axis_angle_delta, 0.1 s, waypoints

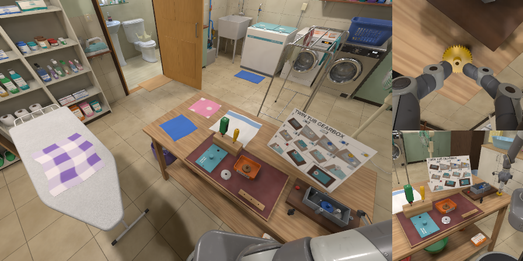R 235 -438 866, 0 1 -100, 2 -100 -1, 15, tips 0 -20 176, 30 124 157, 0 18 178, -30 124 157. Base. Camera 20 170 1680, 69 11 -71, 16 -99 0

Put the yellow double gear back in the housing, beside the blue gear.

position: 0.0 0.0 -1.6; rotation: -0.05 -0.05 1.00 0.3; gripper: 1.0; thumb: 0.0 0.5 0.0; index: 0.0 -0.1 0.1; middle: 0.0 -0.4 0.0; ring: 0.0 0.0 0.0
base: 0.1 0.0 0.0
